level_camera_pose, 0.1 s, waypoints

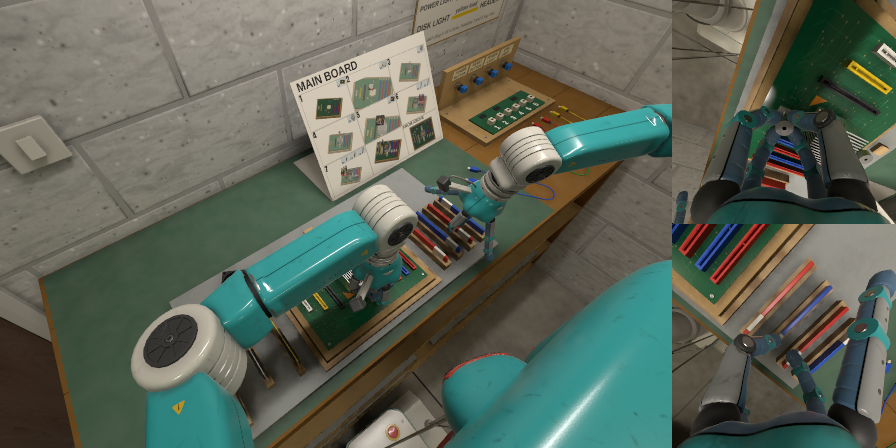R 242 562 431, -26 96 11, 77 13 62, 13, tips 0 -14 123, 95 0 110, 0 13 123, -90 0 114. L 61 575 292, 0 100 0, -94 0 -35, 13, tips 0 14 122, 13 0 122, 0 -13 122, -14 0 122. Base. Camera 1521, -1 79 61, 100 2 0
R561640358474596511577513562013t500500500i500500500m500500500r500500500 L515644323500600500406500465013t500500500i500500500m500500500r500500500 B500500500

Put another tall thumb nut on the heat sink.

Ri502500498r496500496 L515645323500600500406500465000t500491495i485500492m500515491r515500492 B501500500
